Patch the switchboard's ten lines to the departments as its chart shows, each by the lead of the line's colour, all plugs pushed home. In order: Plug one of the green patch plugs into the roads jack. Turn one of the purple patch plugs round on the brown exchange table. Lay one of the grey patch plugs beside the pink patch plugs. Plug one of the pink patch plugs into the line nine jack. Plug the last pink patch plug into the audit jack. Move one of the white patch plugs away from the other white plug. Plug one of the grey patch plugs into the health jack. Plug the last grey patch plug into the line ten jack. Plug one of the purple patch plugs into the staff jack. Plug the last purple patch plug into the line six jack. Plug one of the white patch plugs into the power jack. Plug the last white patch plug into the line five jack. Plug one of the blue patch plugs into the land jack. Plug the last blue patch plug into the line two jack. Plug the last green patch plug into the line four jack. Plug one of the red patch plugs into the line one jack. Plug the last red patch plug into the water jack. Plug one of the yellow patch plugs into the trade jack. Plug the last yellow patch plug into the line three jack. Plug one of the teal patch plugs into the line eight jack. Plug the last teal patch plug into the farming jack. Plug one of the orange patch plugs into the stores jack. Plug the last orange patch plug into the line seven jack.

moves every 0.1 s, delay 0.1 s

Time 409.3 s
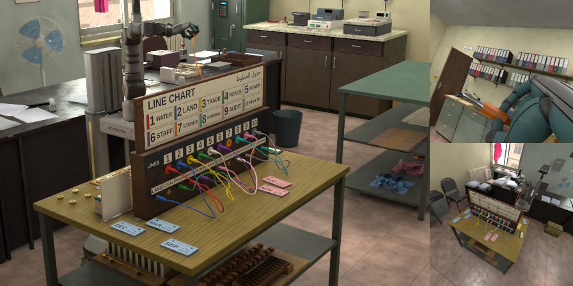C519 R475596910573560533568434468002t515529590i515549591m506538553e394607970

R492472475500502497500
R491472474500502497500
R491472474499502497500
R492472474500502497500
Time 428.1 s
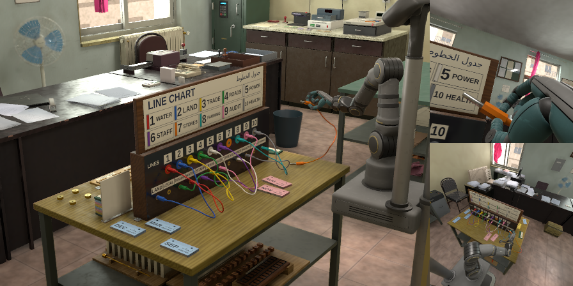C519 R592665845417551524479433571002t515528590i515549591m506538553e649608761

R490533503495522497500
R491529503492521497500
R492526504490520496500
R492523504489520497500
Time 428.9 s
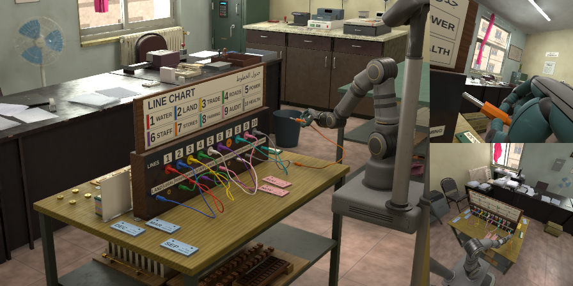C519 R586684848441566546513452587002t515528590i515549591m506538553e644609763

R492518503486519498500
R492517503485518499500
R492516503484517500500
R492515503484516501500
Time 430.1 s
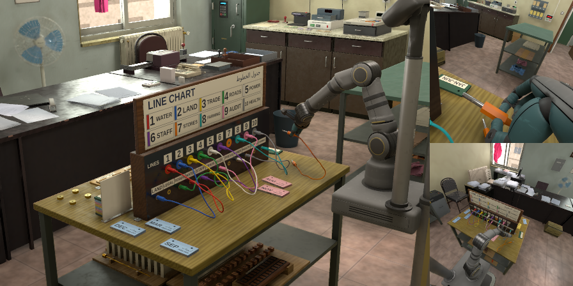C519 R579699849460586530558499581002t515528590i515549591m506538553e633613772

hold
hold
hold
hold
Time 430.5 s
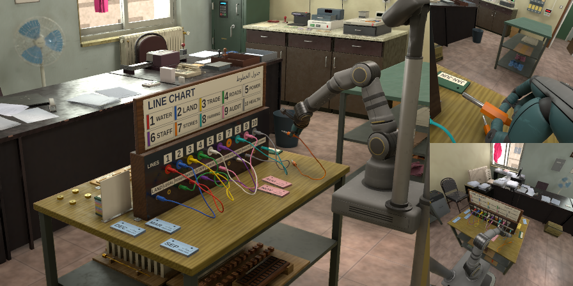C519 R579699850460587529560500580002t515528590i515549591m506538553e633614773

hold
hold
R501500501
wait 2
R497502502499500500500
R493505504497500500500
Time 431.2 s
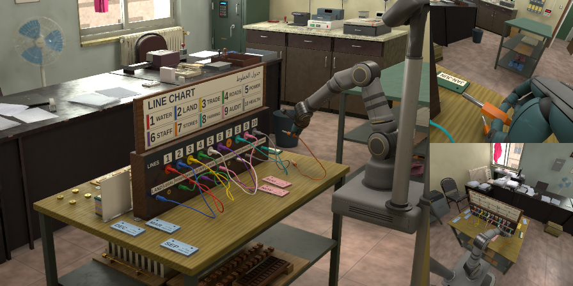C519 R579699850460587529560500580002t515528590i515549591m506538553e633614773

R486509508493499499500
R480513511490499499500
R473518511489499499500
R469521510488500500500
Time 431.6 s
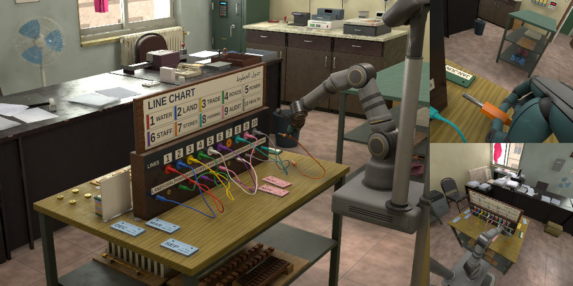C519 R573704853461590520559508580002t515528590i515549591m506538553e629618780

R468522505490500500500
R470522500492499500500
R473521493495499500500
R476520489
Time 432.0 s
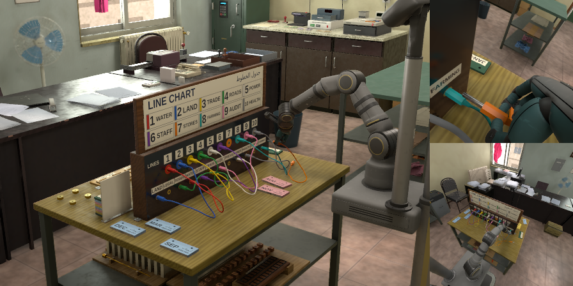C519 R562712853461592510559516579002t515528590i515549591m506538553e622626787

R479518487
R482516487t504527481i506474479
R486514489
R489512491
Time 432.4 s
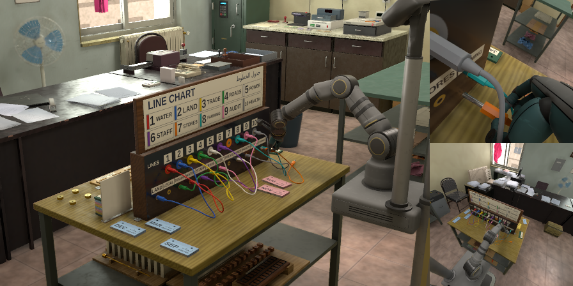C519 R555718848461592509559517579002t515529590i515549592m506538553e617630788

R493508494
R495505497
R498502499t505527480i507473477
hold
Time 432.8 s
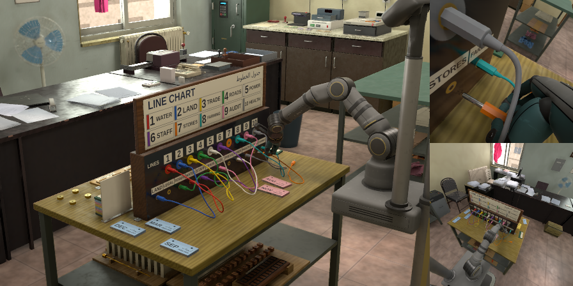C519 R552720846461592509559517579002t515529590i515549592m506538553e615632788

hold
R496499503499502499500
R492499506499503499500
R490500507
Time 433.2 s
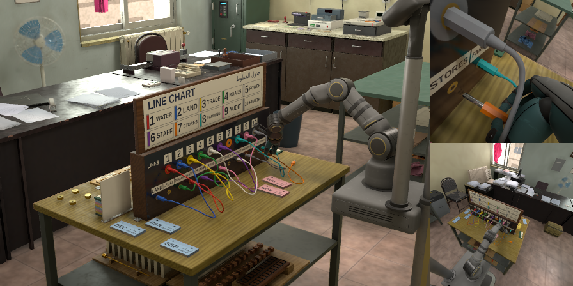C519 R551720847462592509560517578002t515529590i515549592m506538553e614633789

R491500507
R492500506
R491499507
R492499506500500501500
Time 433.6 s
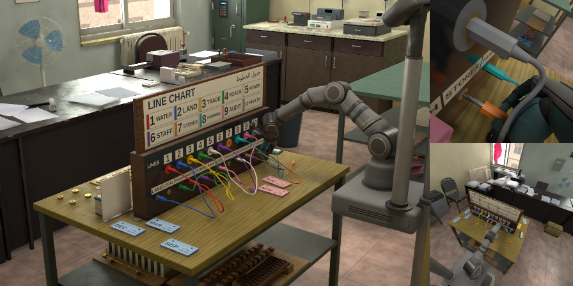C519 R548721849462592509561517578002t515529590i515549592m506538553e612636790

R493499506501500502500
R493499505503500504500
R492499506504500505500
R490499507504500506500
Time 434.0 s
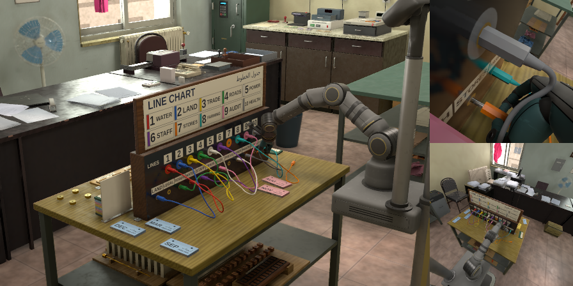C519 R546720851458590512560517578002t515529590i515549592m506538553e611637790

R491500508504500505500
R490499508504500505500
R488499508504499505500
R487500509504499505500
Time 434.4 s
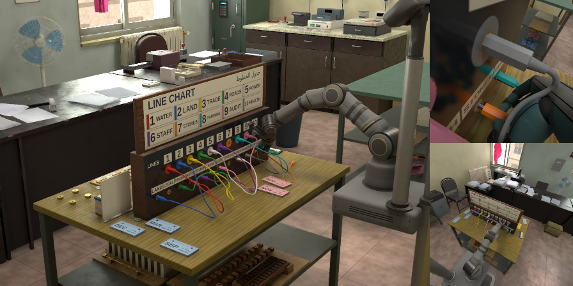C519 R543720853453587517559517579002t513529590i515550592m506538553e610638790

R489500507503499505500
R492500506502500503500
hold
hold
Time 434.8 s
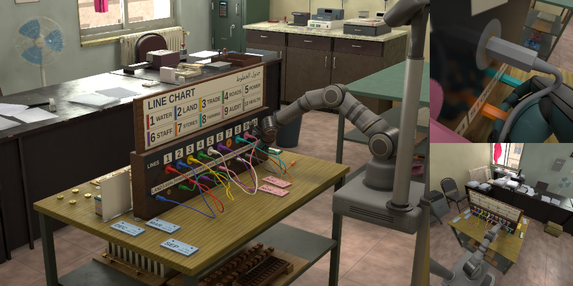C519 R542720854449584519559518579002t513530589i515550592m506538553e610638789

hold
R497500502t506523484i506475480m500500501
R500500500t504512495i503486491m500499504
R501500499t502497501i500503498m499499507
R501499499t501490501i499510499m499500506
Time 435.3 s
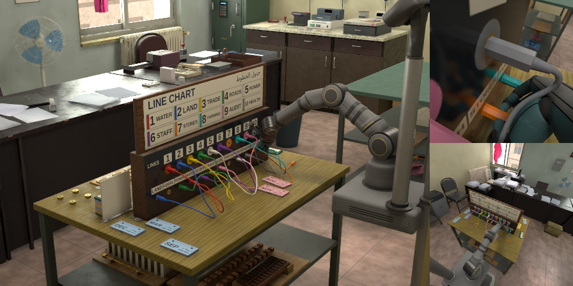C519 R542720854449584519559517579003t514529590i515550592m506537556e610637789

R502497498t501489501i499511499m500500505
R506494496t500489501i499509500m500500502
R511490494501500499500t500492500i499503500m500500503
R516487493502501498500m500500502
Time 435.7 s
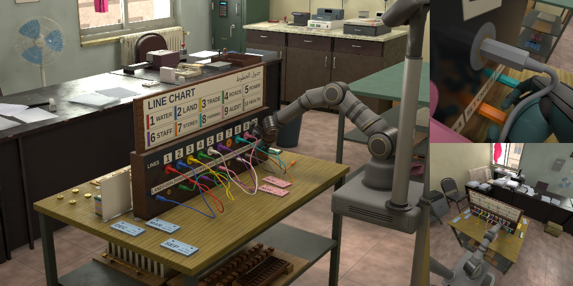C519 R544719853449584519558517579020t514517591i514561591m505537561e612635788

R522483493503502496500i500498500
R528482493505503495500t500500499
R532483495506506494500t500503500
R534485497507508494500t500504500
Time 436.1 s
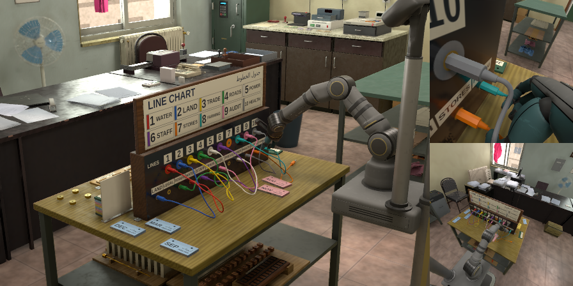C519 R553713850454585526562509578020t514515590i514559591m505537562e616627783

R535488500506512494500
R534491501504515495500
R534494502502518496500t500501500
R533497503501520498500t500501500
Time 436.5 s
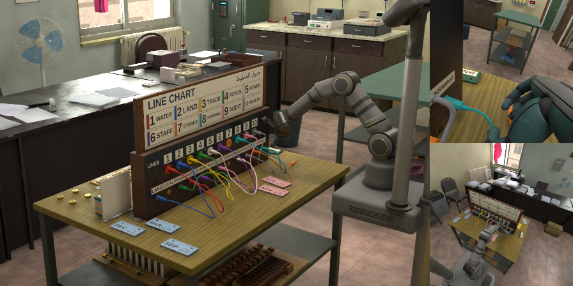C519 R566709851465586538575501567017t514519590i514559591m505537562e618624780

R532499504501521499500
R531501504500522500500
R528504505500523499500
R525507505500523500500
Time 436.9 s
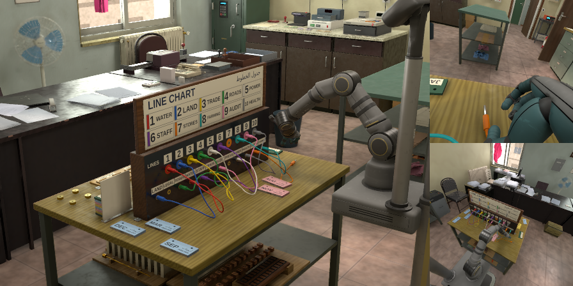C519 R577709852477586546590500544016t514519590i514559591m505537562e618624781

R518512506500522500500
R512516506501522500500
R506522507501521500500
R501526508501520500500
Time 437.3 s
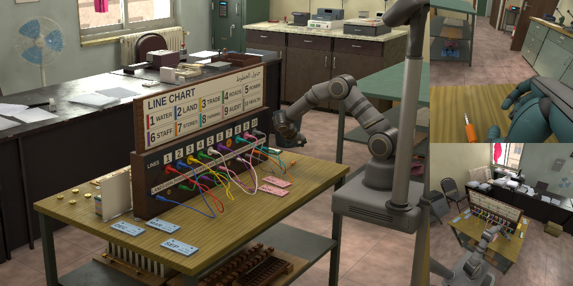C519 R583714854490585551598500518016t514519590i514559591m505537562e613631785

R499530509501517500500
R497531509501514500500
R497529509501510500500
R497525508500507500500
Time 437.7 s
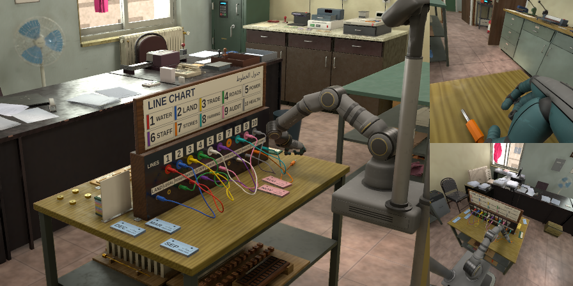C519 R583725858500585553600500499016t514519590i514559591m505537562e607643791

R498519506500504500500
R499513504
R499507502
hold
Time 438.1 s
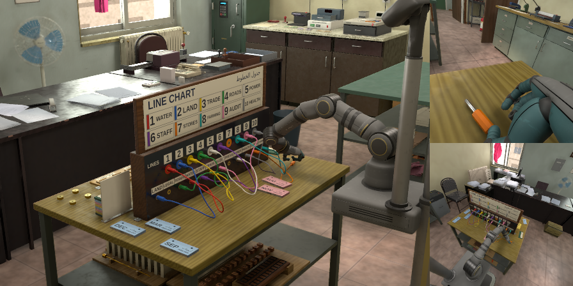C519 R582731859503585553600500496016t514519590i514559591m505537562e606650793

hold
hold
R502503505500502500500
R503506510501503500500
R504511513501504500500
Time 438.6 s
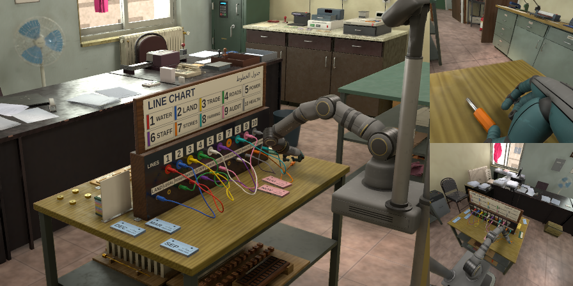C519 R582732861503585553600500494016t514519590i514559591m505537562e605652794

R503512511
R502512507
R501509504
R501506501
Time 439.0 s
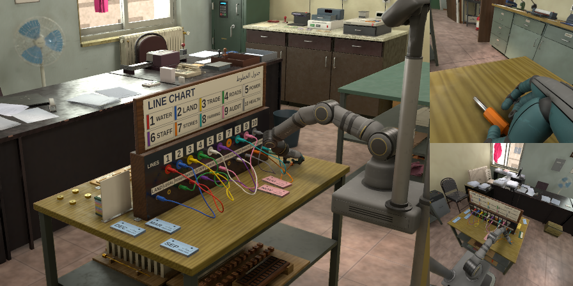C519 R583736864505584554600500492016t514519590i514559591m505537562e605657796

hold
hold
hold
hold
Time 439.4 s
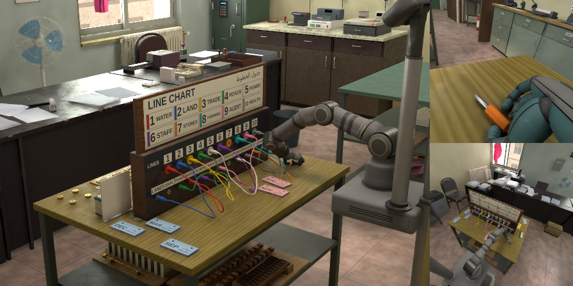C519 R583737864505584554600500492016t514519590i514559591m505537562e605657796

hold
Rt501505500i501495500
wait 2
Ri500495500
Rt499497500
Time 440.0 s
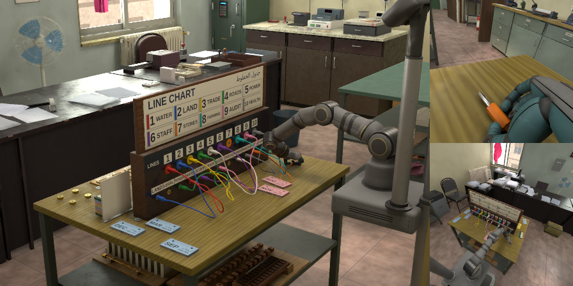C519 R583737864505584554600500492009t515524591i515554591m505537562e605657796

Ri500496500
Rt500504498i501496498
Rt502517493i503486492m500500498
Rt503527485i505479484m500500497
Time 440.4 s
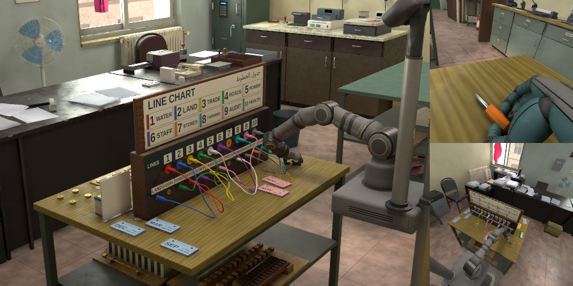C519 R583737864505584554600500492006t515524590i515549590m505537562e605657796

Rt503527484i505479483
R501498500t504525485i506478483m500500497
R502496500i506477482
R504491498500498501500m500500497
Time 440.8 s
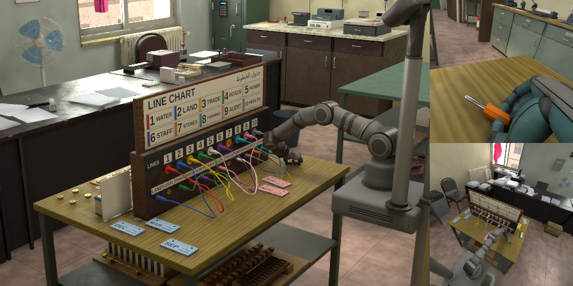C519 R583736864505584554600500492002t514528589i515549591m505537558e605656796

R508487496499497500500t505524484i506477481
R512481492499494500500
R518476487499491500500i506477480m500500498
R523472480499488500500
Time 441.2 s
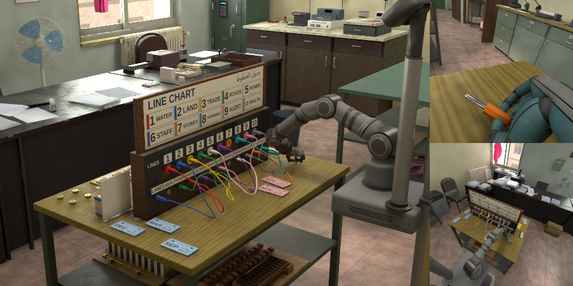C519 R587731861501585553600500499002t514529589i515549591m505537556e608646793

R528470474499486500500
R530469469499484500500m500500498
R530469466499483499500
R525469464498482499500
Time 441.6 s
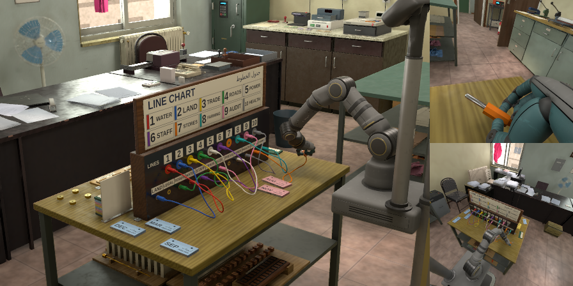C519 R597719851490585552598501518002t514529589i515549591m505537554e618626784

R516469462498482499500
R506468460499482499500
R496467458499483499500
R488466457499483499500
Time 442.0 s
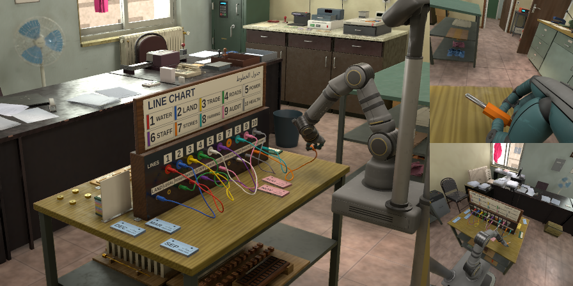C519 R600708837479585548592500540002t514529589i515549591m505537553e631613770

R482466456499483499500
R478467457499483499500
R474470460499483499500
R468474464499485499500
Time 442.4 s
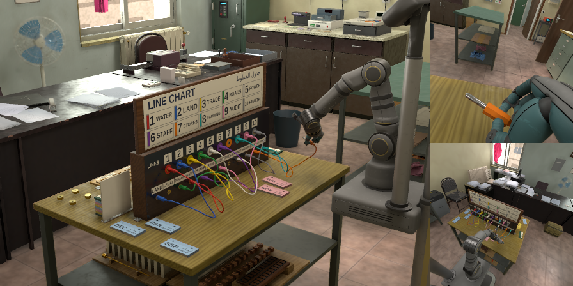C519 R592696821471586542581500558002t514529589i515549591m505537553e641609757

R461479470499487500500
R454484475499489500500
R448489479499490500500
R444491482500491500500
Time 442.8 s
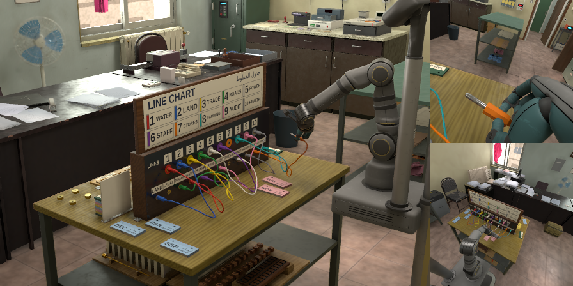C519 R577690810465586536572500570002t514529589i515549591m505537553e640609756

R442493483500491500500
R442495486500491500500
R442499490499492500500
R441505496498493499500
